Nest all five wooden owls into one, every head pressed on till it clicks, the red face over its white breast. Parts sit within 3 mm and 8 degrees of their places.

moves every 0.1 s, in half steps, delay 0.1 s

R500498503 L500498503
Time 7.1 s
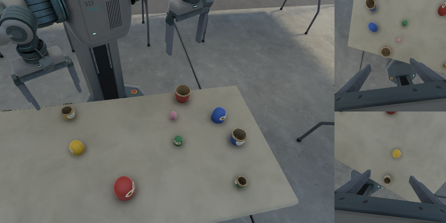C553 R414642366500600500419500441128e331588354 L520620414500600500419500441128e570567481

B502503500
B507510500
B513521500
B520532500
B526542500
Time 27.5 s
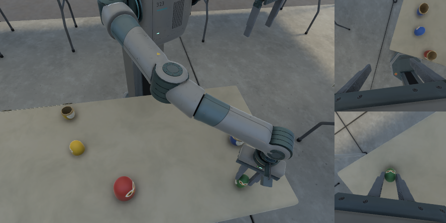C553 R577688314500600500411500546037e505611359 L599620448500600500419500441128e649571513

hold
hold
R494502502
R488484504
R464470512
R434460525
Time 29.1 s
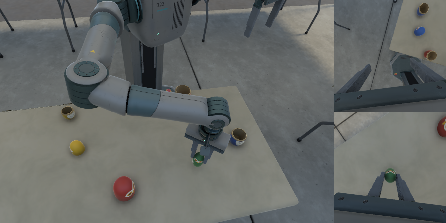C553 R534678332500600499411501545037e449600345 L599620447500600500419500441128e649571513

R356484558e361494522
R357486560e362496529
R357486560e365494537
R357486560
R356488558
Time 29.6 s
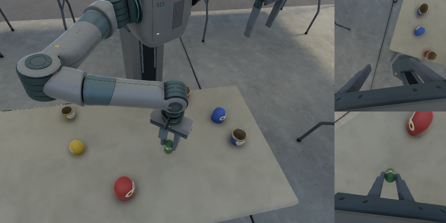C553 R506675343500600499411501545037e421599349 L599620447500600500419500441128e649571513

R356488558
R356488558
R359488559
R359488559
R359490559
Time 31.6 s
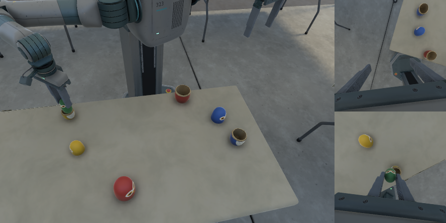C553 R403671384500600500411500545037e344613445 L599620447500600500419500441128e649571513

hold
hold
hold
R497506512
R491516522
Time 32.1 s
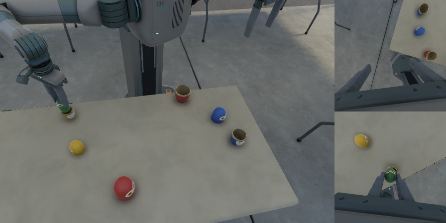C553 R400671385500600500411500545037e344612447 L599620447500600500419500441128e649571513

R490534523
R492550519
R496562511e501518514
R498564507
R500556503
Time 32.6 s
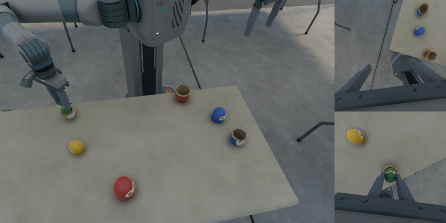C553 R399680388500600500411500545037e344613452 L599620447500600500419500441128e649571513

R500542503
R500526503
hold
hold
hold
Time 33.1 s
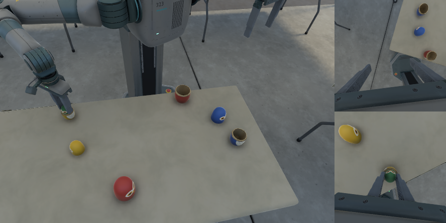C553 R399687388500600500411500545037e344615452 L599620447500600500419500441128e649571513

hold
R501500502500500500518
hold
hold
R500498503
hold
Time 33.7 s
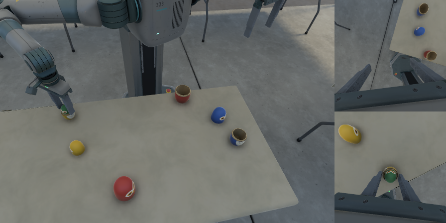C553 R399687388500600500411500545055e344615452 L599620447500600500419500441128e649571513

hold
hold
R501478502
R502456496e500492490
R516440468e500490453
R532438433500500500520e503492405
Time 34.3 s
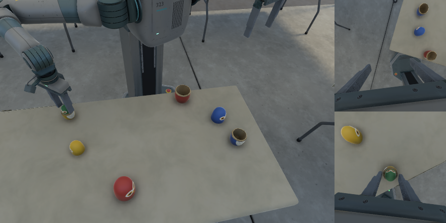C553 R399684388500600500411500546055e344615452 L599620447500600500419500441128e649571513

R548450401e511490362
R557468379500500500500e519488343
R561486371e528484341
R563498370e539488343
R560508377
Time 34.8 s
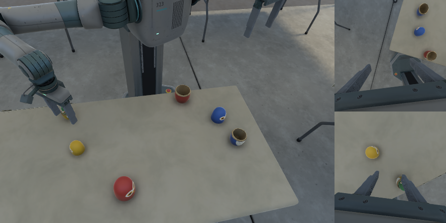C553 R408676367500600501411500546075e346613429 L599620447500600500419500441128e649571513

R556518385
R546522408
R532522433
R520516463
hold
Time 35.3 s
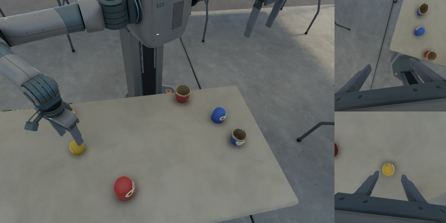C553 R418680348500600501411499546075e354610405 L599620447500600500419500441128e648571513

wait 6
R501496504
hold
hold
hold
R501512502
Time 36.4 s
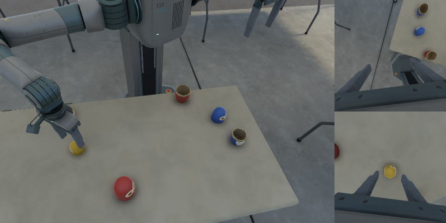C553 R418681347500600500411500546075e355610403 L599620447500600500419500441128e648571513

R501530502
R500552503
R500564503
R500562503
R500548503
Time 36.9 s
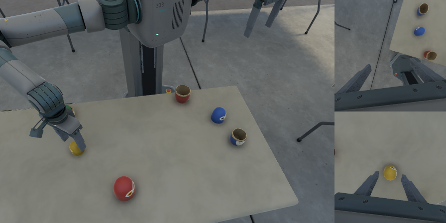C553 R418687347500600500411500546075e356610403 L599620447500600500419500441128e648571513

R500530503
hold
R501504502
hold
hold
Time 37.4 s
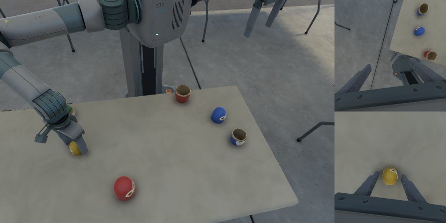C553 R418694347500600500411500546075e356610402 L599620447500600500419500441128e648571513

R501496502500500500463
hold
hold
R500498503
hold
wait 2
